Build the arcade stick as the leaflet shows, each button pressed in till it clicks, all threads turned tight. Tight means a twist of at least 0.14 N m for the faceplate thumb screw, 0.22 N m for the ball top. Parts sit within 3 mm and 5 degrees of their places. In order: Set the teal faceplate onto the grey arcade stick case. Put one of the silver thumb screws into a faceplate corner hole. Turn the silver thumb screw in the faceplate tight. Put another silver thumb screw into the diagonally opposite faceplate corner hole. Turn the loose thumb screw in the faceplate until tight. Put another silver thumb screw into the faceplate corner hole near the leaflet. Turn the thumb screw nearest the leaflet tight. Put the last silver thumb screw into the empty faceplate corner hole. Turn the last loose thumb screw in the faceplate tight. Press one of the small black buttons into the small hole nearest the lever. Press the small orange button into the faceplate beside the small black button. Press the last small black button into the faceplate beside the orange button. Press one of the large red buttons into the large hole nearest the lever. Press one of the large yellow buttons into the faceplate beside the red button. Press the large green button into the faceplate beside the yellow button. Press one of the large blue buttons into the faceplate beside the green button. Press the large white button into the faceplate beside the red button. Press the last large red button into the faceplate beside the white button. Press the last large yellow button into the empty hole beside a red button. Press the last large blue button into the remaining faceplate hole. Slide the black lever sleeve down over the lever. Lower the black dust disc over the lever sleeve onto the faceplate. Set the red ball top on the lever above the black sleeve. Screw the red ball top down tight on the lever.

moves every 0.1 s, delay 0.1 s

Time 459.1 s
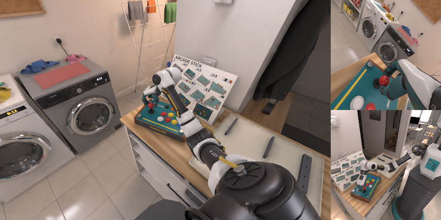C544 R482624393500600500412500547027t513526624i524568625m507568625r490541563l479539557e535611319 E462542

R498497498501555500500t504515497r500500497l501501498
R498497498500556499500r500500497l500500498
R498497498500555499500
R498497498500555499500m500492498r500501497l500500498
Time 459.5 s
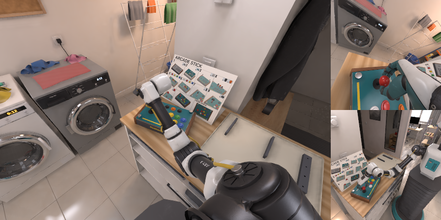C543 R482624393499600500467500594027t514526624i524568625m506568625r490541560l479540554e521618310 E462542

R498497498500555499500
R498498498500556499500
R498498498500555499500m500491497r499501499l500501499
R498497498500552499500
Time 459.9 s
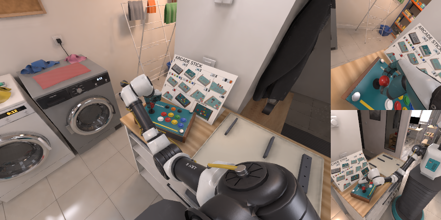C543 R482624393499600499540501592027t514526624i524568625m506568625r490541557l479540552e503615307 E462542

R498497498500535499500
hold
R499497498500503499500
hold
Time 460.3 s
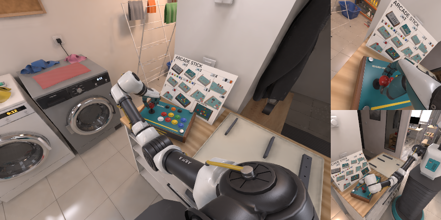C544 R482624393500600500578500562027t514526624i524568625m506568625r490542557l478541552e496607311 E462542

hold
R499497498500498500500t501507498i500496499m500496498
R499497498500493500500t499500500i500499500m500499500
R499497498500476500500t500498500i500502500m500502500
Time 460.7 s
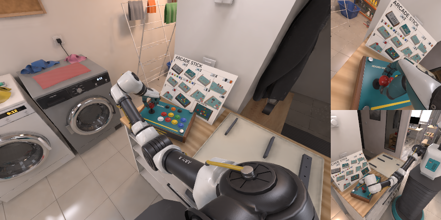C543 R482624393500600500578500563027t515526624i524569625m506568625r490542557l478541552e495607311 E462542

R499498498500459500500t500496500i500504500m500504500
R500498498500448500500t500493500i500506500m500506500r500500502l500499502
R500498498500445500500i500507500m500506500r500500504l500499504
R501498499500445500500i500502500r500499503l500499503
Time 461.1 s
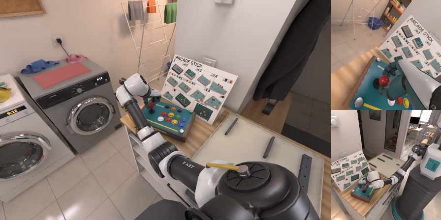C543 R482624393500600500542500591035t515522624i524573625m506573625r490542557l478541552e502614307 E462542

R501499499500445501500m500501500r500498506l501498503
R501498499500445501500r500499505l501498503
R500498499500445501500m500499500r500499505
R500498499500446500500r500500502
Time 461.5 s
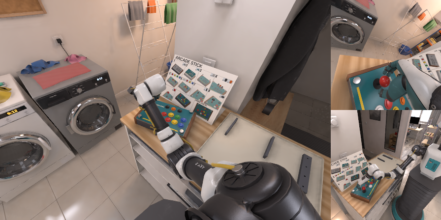C543 R482624393500600500469500595042t514518624i524575625m506576625r490540563l479539556e520618310 E462542

R500498499500445501500r500500502l500500501
R501498499499445501500r500500501l500501501
R501498499499445501500t501505500i500496500m500495500l500501502
R501498500499446501500
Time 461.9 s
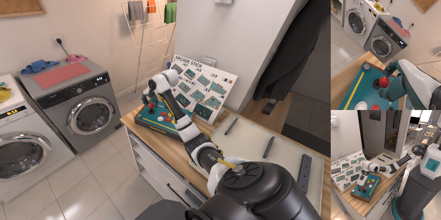C543 R481624393501600500413500549042t514518624i524575625m506576625r490540566l478538558e534612319 E462542

R501498500499449501500i500496500m500495500
R500497499499468501500t500504500i500496500m500495500
R499497498500492500500t500504500i500496500m500495500
R500498497500521500500t500499500i500496500
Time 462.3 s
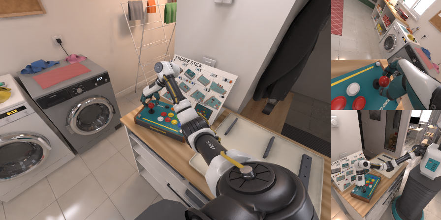C544 R482624393500600500401500487032t515522624i524570625m506570625r490540566l478539560e529600328 E462542

R501498498500542500500t500504499i499500500m500499499l501500499
R501498497500552500500t501511497i499498499m500497498r500500497l501500498
R500498498501555500500t501517496i499495499m500493497l501500497
R499498498501555500500i499493498m500490496r500500497
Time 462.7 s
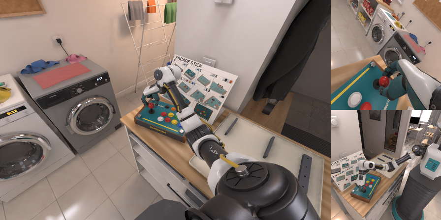C543 R482624393500600499405500530029t515525624i523568625m506569626r490540566l479539559e535608322 E462542

R499498499500555500500i499492498m500489496r500500497l501500497
R499498499500555499500t502514497r500500497
R499498498500555499500l501500498
R499498498500555499500r500500497l500500498
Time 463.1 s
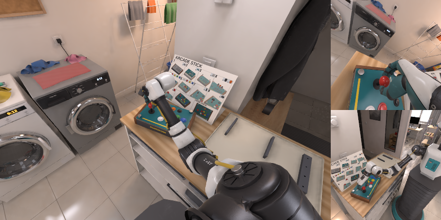C543 R482624393499600500451500587027t514526624i524567625m507569625r490540562l479539556e526617312 E462542

R499498498500555499500
R499498498500555499500r500501497l500500498
R499498498500554499500
R499498498500555499500
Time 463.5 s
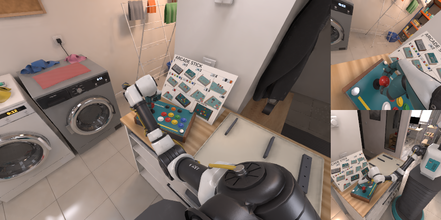C543 R482624393499600500522500598027t515526624i524567625m507569625r490540559l479539553e507617307 E462542

R499498497499552498500t502511498i499495499m499492498l500501499
R499498497499533498500t500504499i500498499m500497499l500501500
R499498497499508499500t500499500i500501500m500501500r500500501l500500501
R500498497500479500500t500496500i500503500m500503500
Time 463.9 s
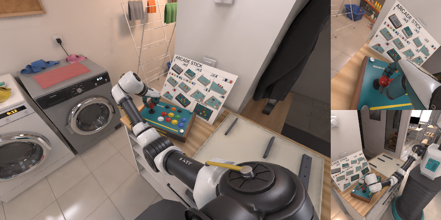C544 R482624393500600500576500565027t515526624i524568625m506569626r490541558l479540552e496608310 E462542

R500498497500459500500t500494500i500504500m500504499
R500498498500448500500t500493500i500506500m500505499r500500502l500500502
R500498499500445500500l500500503
R501499499500445500500i500502500m500502500r500501504
